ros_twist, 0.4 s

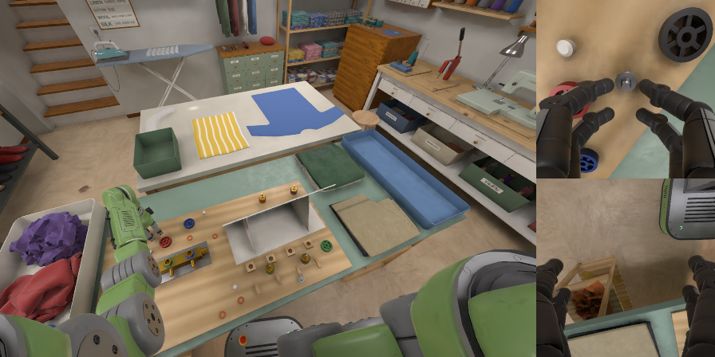R 106 -496 159, 0 0 -100, 0 100 0, 126, tips 18 -74 147, 18 74 147, -18 74 147, -18 -74 147. L 531 447 36, 0 0 -100, 75 66 0, 25, tips 18 21 147, 18 -20 146, -18 -20 146, -18 20 146. Base. Camera 109 -7 828, 64 -7 -76, -10 -99 0

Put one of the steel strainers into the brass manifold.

right_twist: {linear: {x: 0.000, y: 0.000, z: 0.000}, angular: {x: 0.00, y: 0.00, z: 0.00}}
right_gripper: {position: 0.126}
right_thumb: {thumb_x: 0.000, thumb_y: 0.000, thumb_z: 0.000}
right_index: {index_x: 0.000, index_y: 0.000, index_z: 0.000}
right_middle: {middle_x: 0.000, middle_y: 0.000, middle_z: 0.000}
right_ring: {ring_x: 0.000, ring_y: 0.000, ring_z: 0.000}
left_twist: {linear: {x: 0.000, y: 0.000, z: 0.000}, angular: {x: 0.00, y: 0.00, z: 0.00}}
left_gripper: {position: 0.013}
left_thumb: {thumb_x: 0.000, thumb_y: -0.016, thumb_z: 0.000}
left_index: {index_x: 0.000, index_y: 0.013, index_z: -0.001}
left_middle: {middle_x: 0.000, middle_y: 0.016, middle_z: -0.001}
left_ring: {ring_x: 0.000, ring_y: -0.013, ring_z: -0.001}
cmd_vel: {linear: {x: 0.000, y: 0.000}, angular: {z: 0.000}}
